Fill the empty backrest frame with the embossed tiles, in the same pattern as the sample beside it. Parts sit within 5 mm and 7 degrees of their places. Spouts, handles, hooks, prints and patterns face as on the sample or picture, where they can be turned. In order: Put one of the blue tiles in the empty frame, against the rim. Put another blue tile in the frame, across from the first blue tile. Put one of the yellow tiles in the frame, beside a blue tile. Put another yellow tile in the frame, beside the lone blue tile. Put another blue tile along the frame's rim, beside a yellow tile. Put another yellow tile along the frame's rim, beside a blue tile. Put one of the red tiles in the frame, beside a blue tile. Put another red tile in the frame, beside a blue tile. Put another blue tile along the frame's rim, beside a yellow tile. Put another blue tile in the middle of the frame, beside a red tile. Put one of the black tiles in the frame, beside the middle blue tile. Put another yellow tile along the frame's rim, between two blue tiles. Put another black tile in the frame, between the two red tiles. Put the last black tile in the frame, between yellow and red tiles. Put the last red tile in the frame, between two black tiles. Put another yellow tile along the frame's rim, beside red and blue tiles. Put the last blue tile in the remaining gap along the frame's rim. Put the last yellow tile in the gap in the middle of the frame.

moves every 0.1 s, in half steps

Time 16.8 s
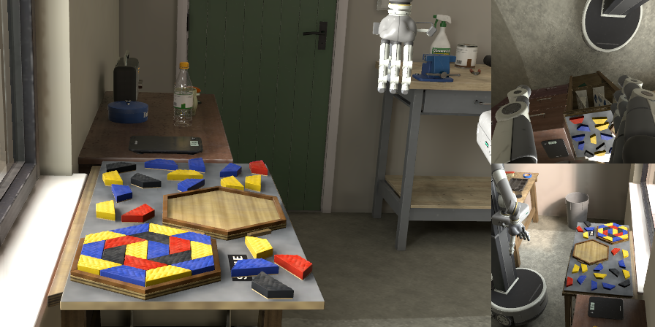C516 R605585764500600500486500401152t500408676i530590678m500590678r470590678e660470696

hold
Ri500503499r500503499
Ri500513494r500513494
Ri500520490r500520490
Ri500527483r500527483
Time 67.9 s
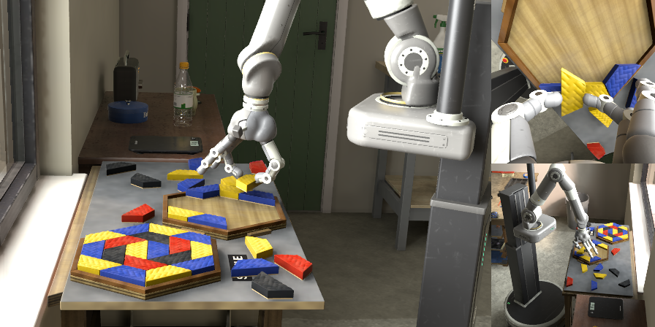C516 R509637690496600503411495546033t500470658i530614666m500526660r470614666e550478701

R492500390500534500500
R492502390500534500500
R491506392500534502500
R491510402498532502500e486520442
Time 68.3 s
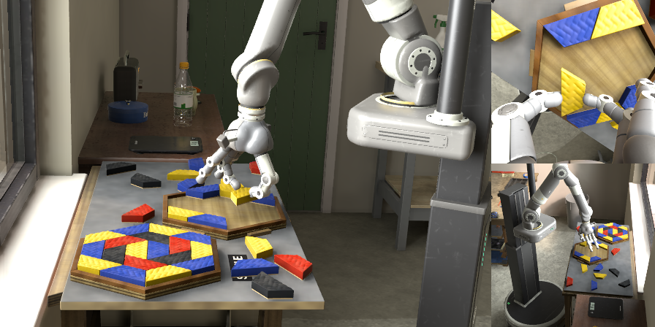C516 R507638663496600504429495570033t500470658i530614666m500526660r470614666e548481684

R492510416498528500500e486520452
R495510439498520500500e490518463
R498508463500510502500e495512476
R500504484500504502500
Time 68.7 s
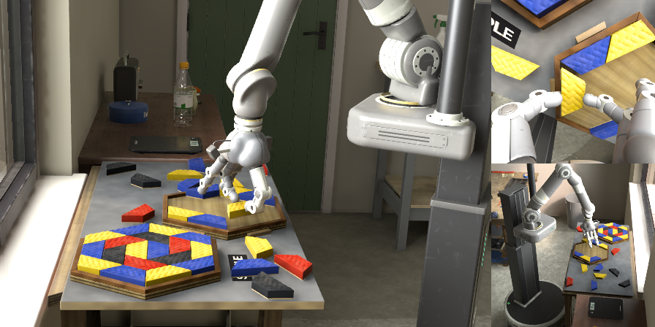C516 R505640649497600504441495580033t500470658i530614666m500526660r470614666e546485675

hold
hold
hold
hold
R500506500
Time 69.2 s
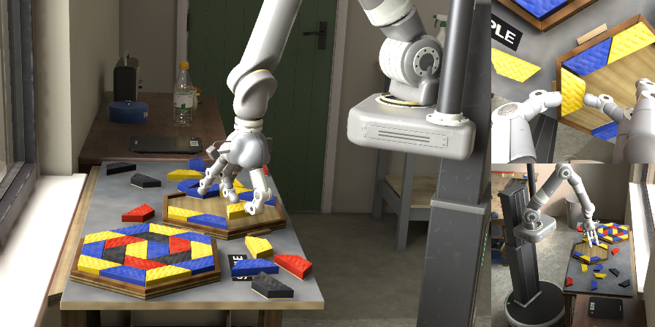C516 R505640648497600504442495581033t500470658i530614666m500526660r470614666e546485675

R500514500
R500518500
R500518500500502500500
R498518500
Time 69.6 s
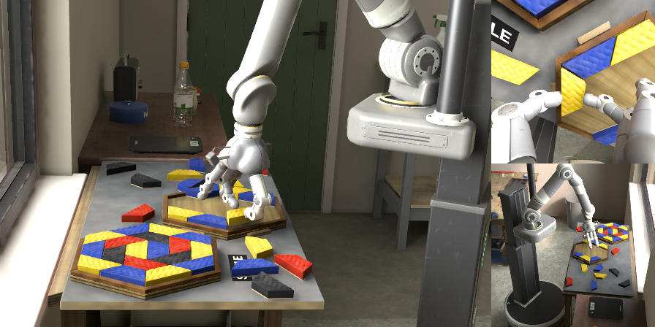C516 R505644648497600504442495581033t500470658i530614666m500526660r470614666e544487673

R498520498500500500500t500501500
R498516498m500499500
R498508498t500499500m500501500
Rt500498500m500503500
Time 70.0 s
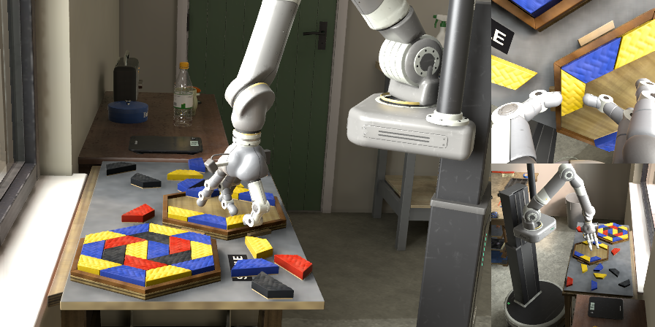C516 R505647647497600504442495581033t500470658i530614666m500526660r470614666e542490672

Rt500496500m500504500
Ri500502498m500504500r500502498
Ri500506495m500503500r500506495
Ri500508493r500508493
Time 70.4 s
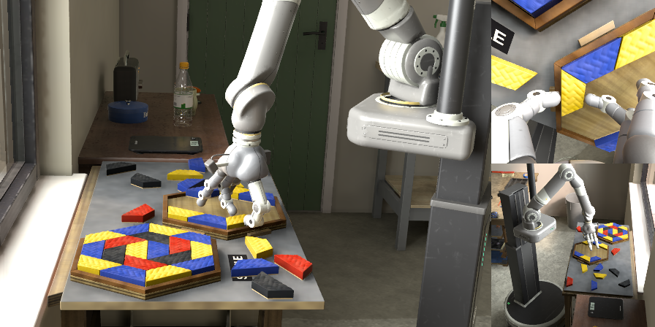C516 R505647647497600504442495581040t500467658i530614665m500530660r470614665e542490672

R500492500i500508494r500508494
R496482501
R485470505500496500500i500503498r500503498
R468466507500492500500
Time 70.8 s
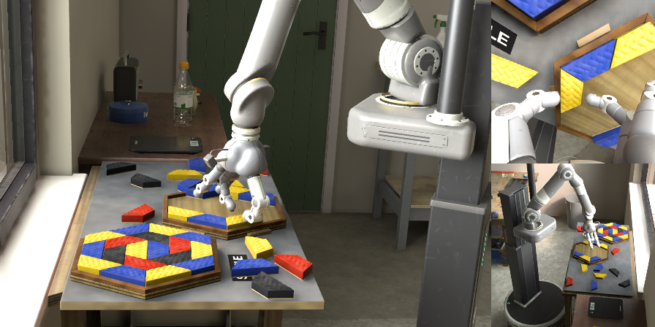C516 R503643648497600504441495581042t500466658i530624657m500532660r470624657e543488674

R444470514498486498500
R422478520498480498500
R409490523498478498500
R403498522498478498500
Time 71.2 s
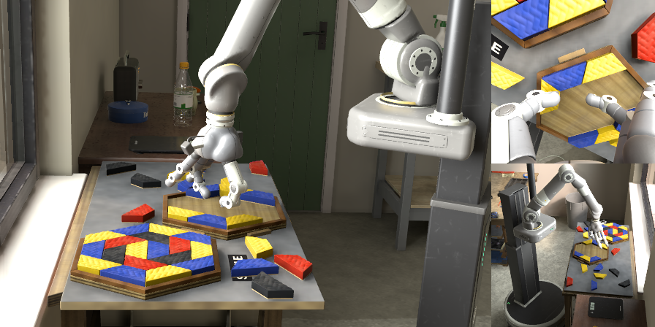C516 R490639651497600503432496573042t500466658i530624657m500532660r470624657e538490682

R401500521498478498500
R403500524498476500500
R402502526498476500500
R405506522498476500500
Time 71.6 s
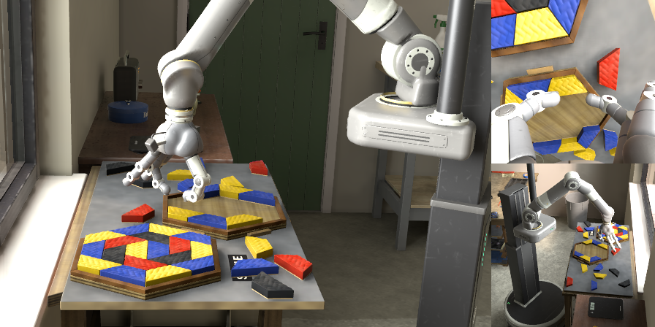C516 R466639657499600501419498558042t500466658i530624658m500532660r470624657e527499689

R412510519498480500500
R424512518498482500500e462552524
R448510511498488500500
R469508510500494500500
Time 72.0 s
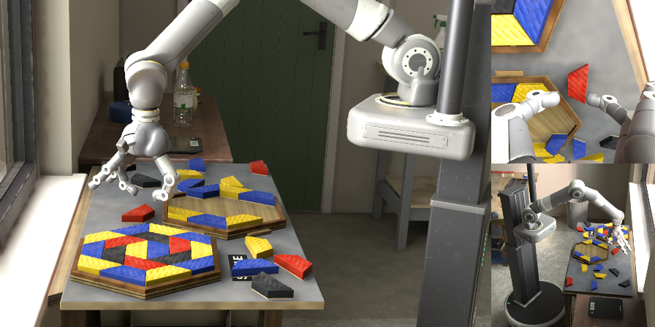C516 R451641660501600500412500547042t500466658i530624658m500532660r470624657e519510694

R487502501500496502500
hold
hold
hold
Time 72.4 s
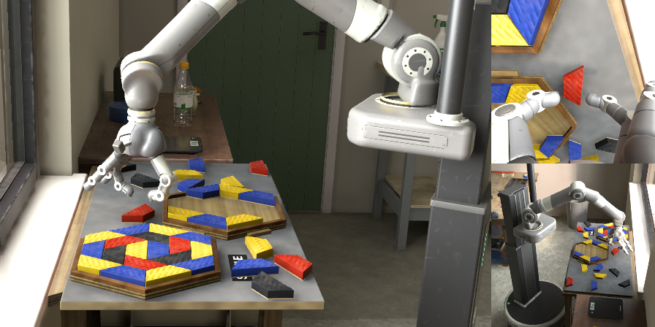C516 R448642661500600500411500545042t500466658i530624658m500532660r470624657e518511694

R500516500
R502530502
R502536502
R500532500t500506500m500496500
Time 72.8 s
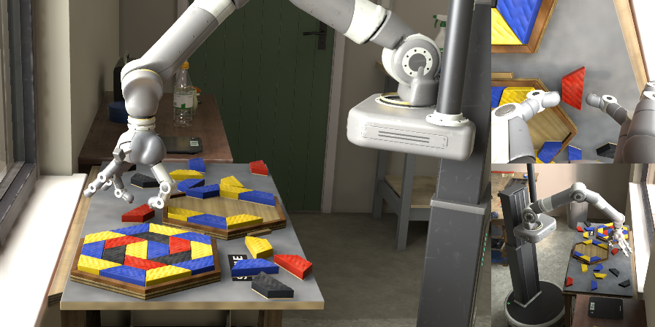C516 R448647661500600500411500545042t500466658i530624658m500532660r470624657e517514694

R500522500m500495500
R500510500m500495500
Rt500504500m500495500
Rt500498500m500499500
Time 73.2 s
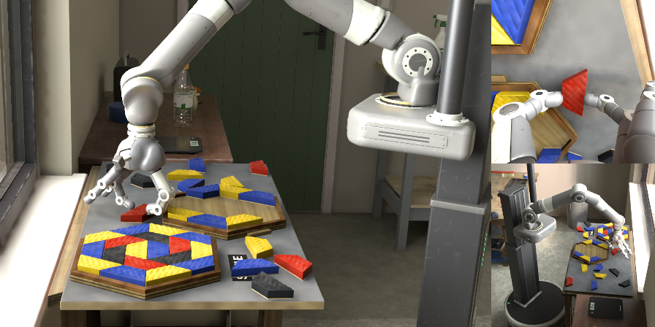C516 R448650661500600500411500545033t500471658i530624658m500528660r470624658e516516693

Rt500499499i500499501m500497498r500499501
Ri500497503r500497503
Rt500501499i500496504m500497499r500496504
R500492500i500496503r500496503
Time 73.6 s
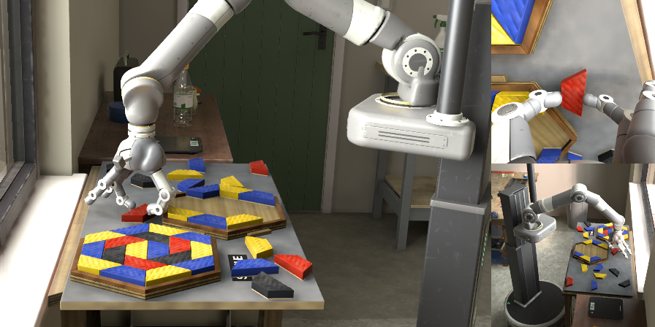C516 R448650661500600500411500545033t500469658i530622659m500526659r470622659e516516693

R502484500t500502500i500497503r500497503
R505472503500498500500
R513462505500496500500r500501499
R532456511500492500500
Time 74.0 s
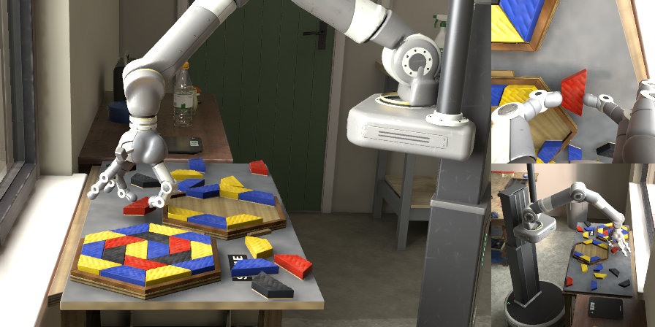C516 R449644662500600500410500544033t500469658i530618663m500526660r470618663e518512694

R556458516500486500500
R575468523500480500500i500499501r500498501
R590478528500476498500
R596488531500476498500i500499500r500497502
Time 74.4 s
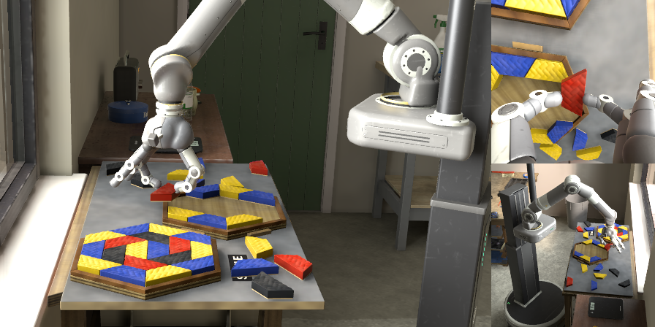C516 R462638665499600500406499533033t500470658i530618663m500526660r470616664e528498699

R596496529500476498500r500497502
R596500529500474498500
R596502531500474498500
R596504529500476498500e536468522
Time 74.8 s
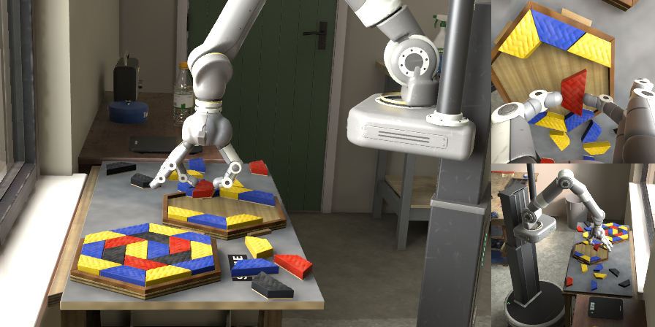C516 R484637672499600500401499514033t500470658i530612667m500526660r470613666e538488703

R594506529500476498500
R586508527500478498500
R573512522500482498500
R549510517500488498500
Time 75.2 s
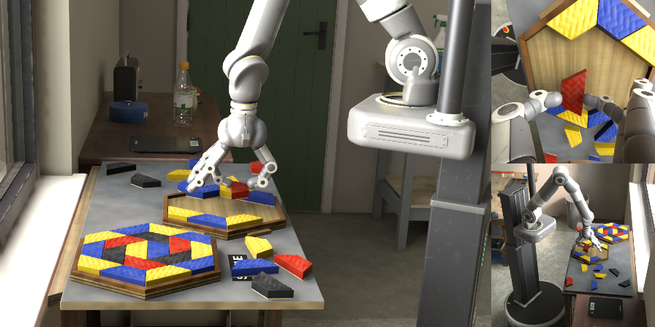C516 R505639678499600500400499494033t500470658i530612667m500526660r470613666e544483705

R530508511500492498500
R513504505
hold
hold
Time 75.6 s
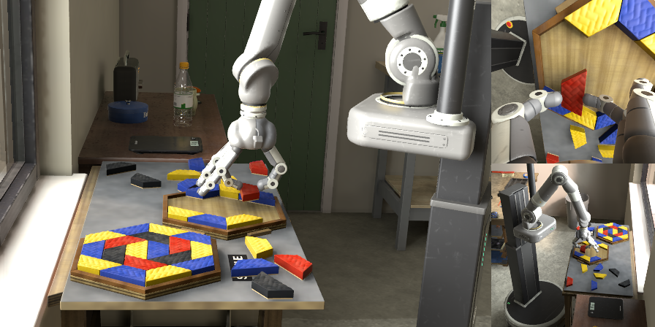C516 R510640680500600500400500491033t500470658i530612667m500526660r470613666e545482705

R500508500
R500516500
R500518500
R500516500500498500500
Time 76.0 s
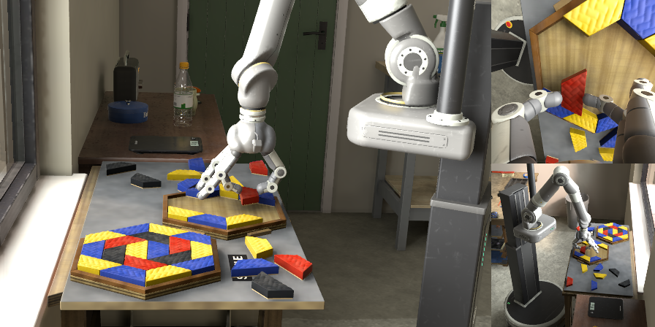C516 R509643680500600500400500491033t500470658i530612667m500526660r470613666e543484704

R502518500
R499520504i500505496m500498500
R499516504t500501500i500502499m500499500
R500508502t500499500i500501500m500501500
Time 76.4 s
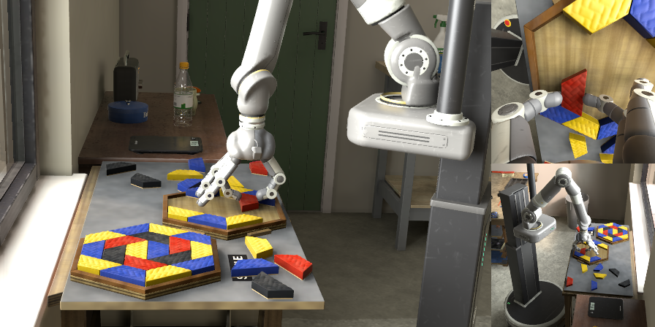C516 R509647680500600500401500490033t500470658i530612667m500526660r470613666e540486703

R500502500t500497500m500502500
Rt500496500m500504500
Ri500504497m500505500r500504497
Ri500507494r500508494
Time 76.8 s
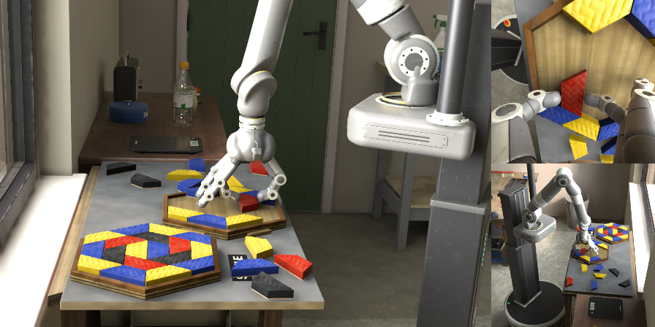C516 R509647680500600500401500490039t500467658i530612667m500530660r470614665e539486703

Rr500509493
Ri500505496r500507495
R500492502r500504497
R501482504i500506495r500502498
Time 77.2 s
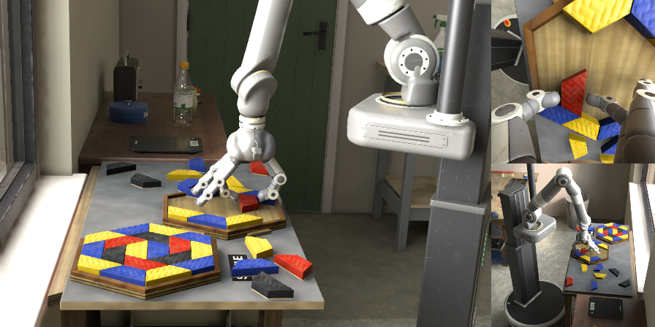C516 R509646680500600500401500490042t500466658i530616664m500532660r470624658e540486703

R502472519i500505496
R504468536i500505496r500501499
R505470561i500505496r500503497
R506478583i500505496
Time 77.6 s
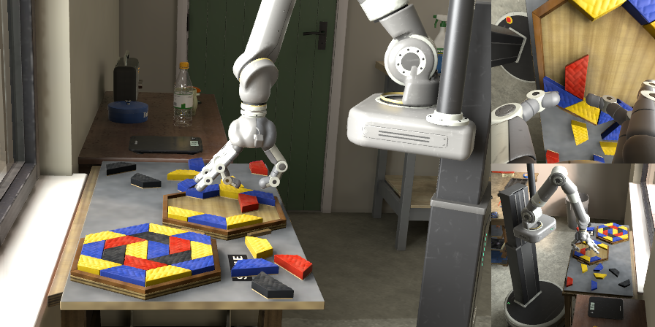C516 R510640688500600500401500490043t500466658i530621660m500532660r470622660e547481710

R507490598r500504496
R506498602
R508500604500498500500i500502498r500503497
R508500604
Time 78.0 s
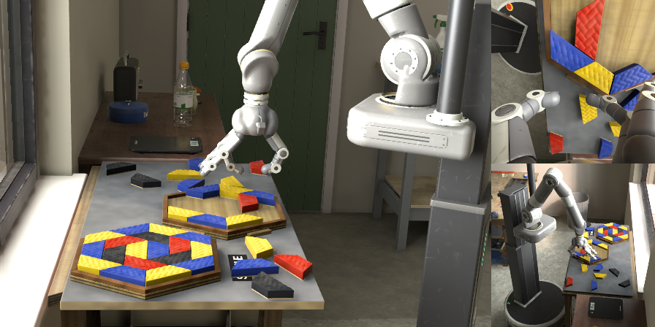C516 R512639710500600500401500489043t500466658i530623659m500532660r470621660e553480723

R507500606
R507500606i500503497r500503497
R507498606e530508558
R510500605r500503497e530510558
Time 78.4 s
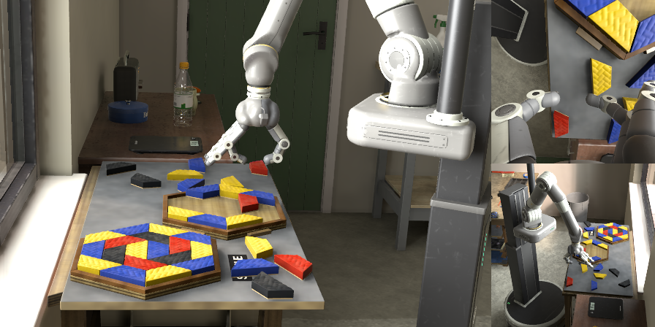C516 R514639734500600499401500489043t500466658i530622659m500532660r470619662e559482736

R508504604502498500500r500503497
R506506602r500503497
R506508593r500503497
R507510579r500503497
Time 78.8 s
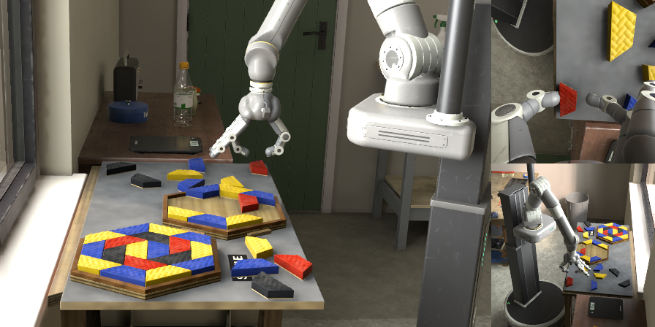C516 R515640754500600500401500488043t500466658i530622659m500532660r470617663e565485748

R504510556
R503508533r500505496
R501504515r500506495
Rr500506495
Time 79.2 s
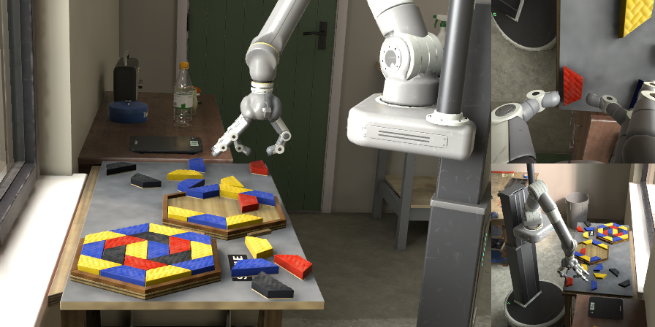C516 R516642765500600500401500488043t500466658i530622659m500532660r470617664e566488752

Rr500505496
Rr500505496
R500502500r500505496
R500516502
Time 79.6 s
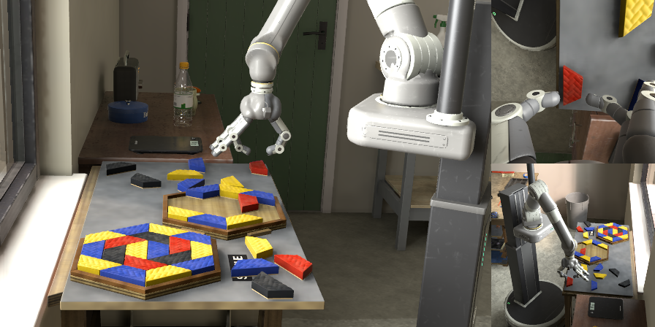C516 R516642765500600500401500488043t500466658i530622659m500532660r470623659e566488752

R500530502
R500534502
R500532500t500506500i500502498m500496500
R500522500m500495500
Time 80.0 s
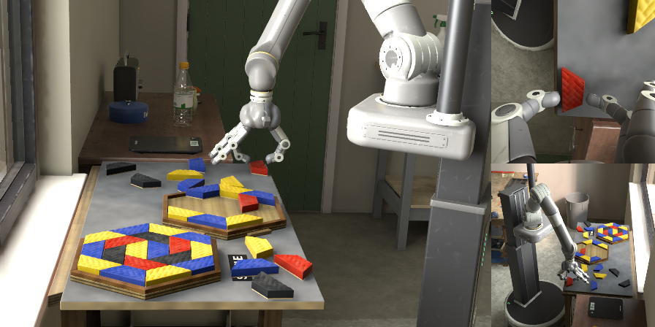C516 R516649765500600500401500488041t500467658i530622659m500531660r470625657e561492755

R498512500t500506500m500495500
Rt500504500i500503497m500495500
Rt500498500m500499500
Rt500499499i500502498m500497499r500497503
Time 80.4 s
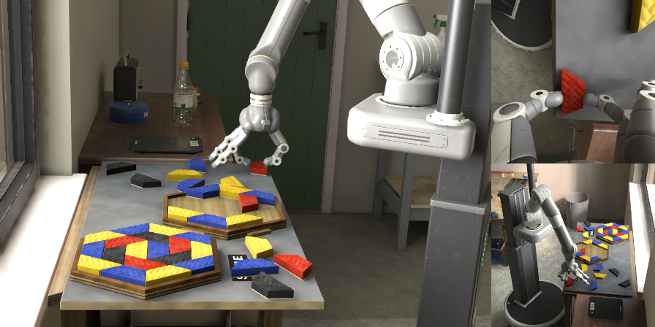C516 R516650765500600500401500488033t500470659i530621661m500527660r470625657e560493755

Ri500500499r500494505
R502498500t500502499i500499501m500497499
R502492500r500496503
R500482500i500501499r500495504
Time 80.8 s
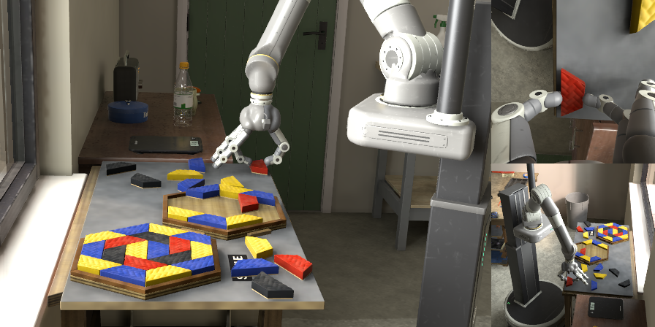C516 R516649765500600500401500488033t500470658i530618663m500526660r470618662e561493755

R497472493r500495504
R493464484498504500500
R485460464498514500500i500498501
R477460446500522500500i500497502
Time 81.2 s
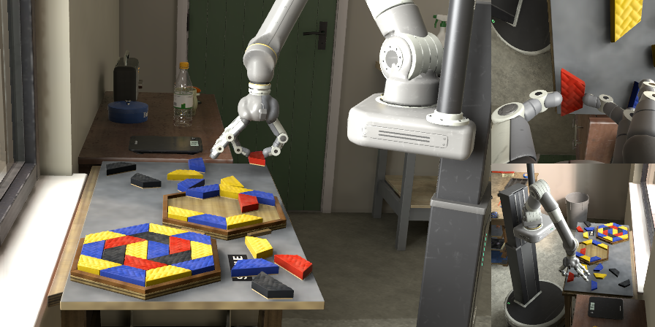C516 R514641760500600500400500495033t500470658i530617664m500526660r470614666e564488750

R467468425500526500500i500496503
R461478409500532498500
R460490403500536498500e465492447
R458498401500536500500e464498451
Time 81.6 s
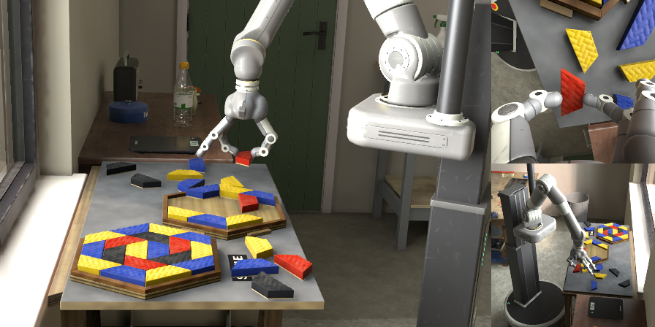C516 R506637743500600501401500517033t500470658i530614666m500526660r470614666e558484738

R460500403498534502500e460500448
R458500403498534502500e459500444
R458500403500536500500e462504442
R460500403500536500500
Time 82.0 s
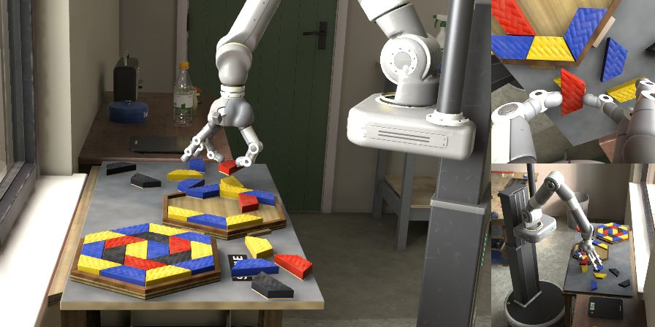C516 R497637721500600500410500543033t500470658i530614666m500526660r470614666e549484725

R460500403500536502500
R460500403500534502500
R458502403498534500500
R459506405498536500500
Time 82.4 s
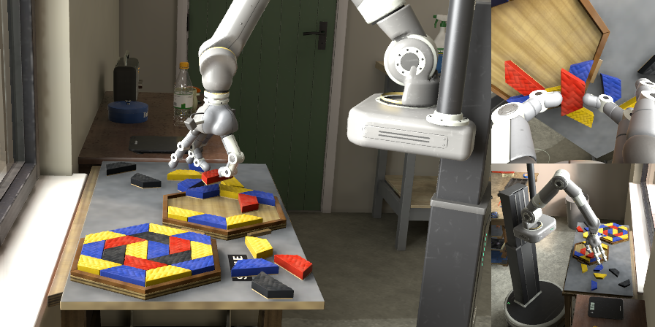C516 R488637700500600500425500566033t500470658i530614666m500526660r470614666e541486712

R464510414500532502500
R471510426500526502500
R481510449500518500500
R486506470500510500500
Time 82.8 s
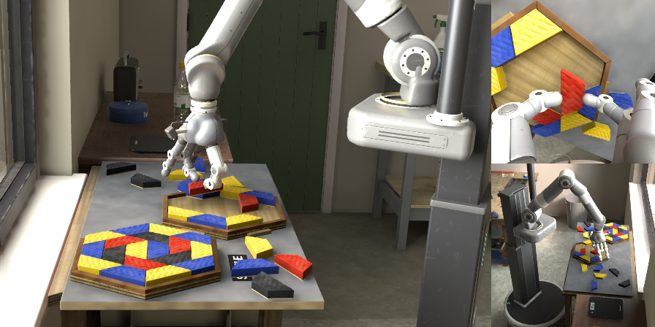C516 R481640683501600500441500580033t500470658i530614666m500526660r470614666e536490701

R493504486500504502500
R498500498500502502500
hold
hold
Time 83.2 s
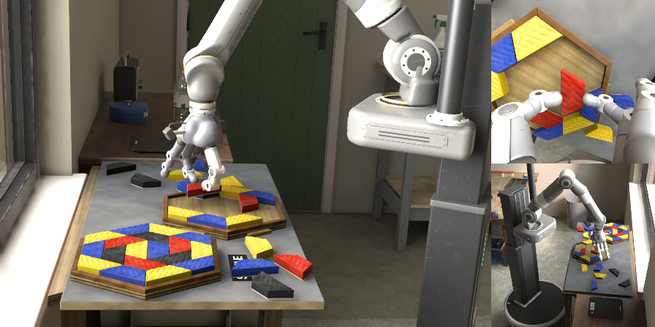C516 R480640682500600500442500581033t500470658i530614666m500526660r470614666e535490700

R500500500
hold
R500504500
R498510500
R498516500
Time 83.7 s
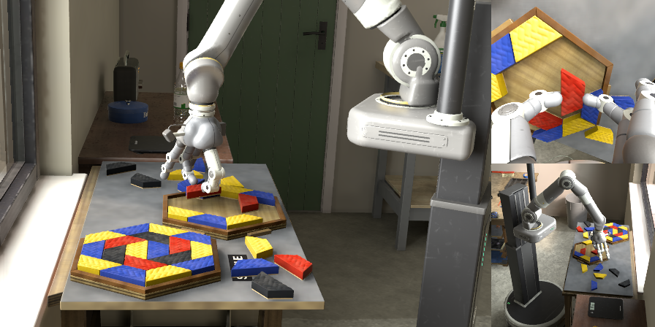C516 R480642682500600500442500581033t500470658i530614666m500526660r470614666e534491699

R500518500
R502518500
R500520500
R500518500t500501500m500499500
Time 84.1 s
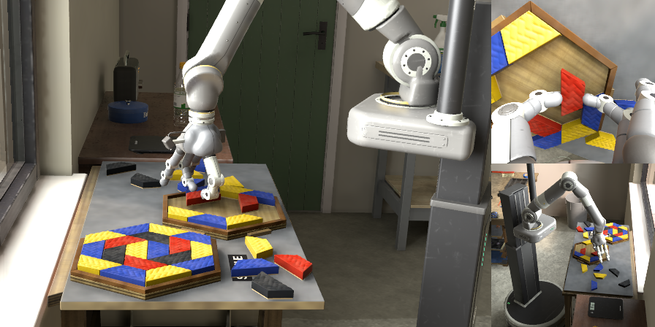C516 R480646682500600500442500581033t500470658i530614666m500526660r470614666e532494699

R500512500t500500499m500499500
R500506500t500498500m500502500
Rt500497500m500503500
Rt500495500m500505500
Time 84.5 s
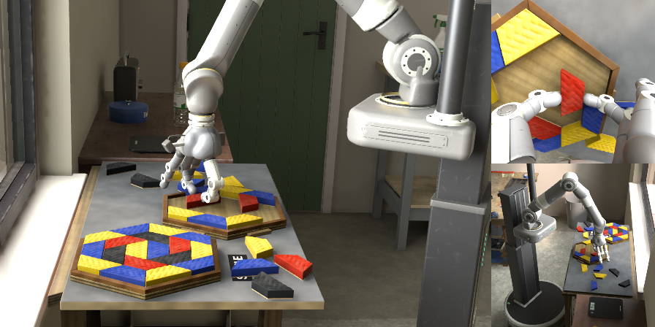C516 R480647682500600500442500581037t500468658i530614666m500528660r470614666e531495699

Rt500497500i500504497m500504500r500504497
Ri500507494r500507494
Ri500508493r500508493
R500494502i500507494r500507494
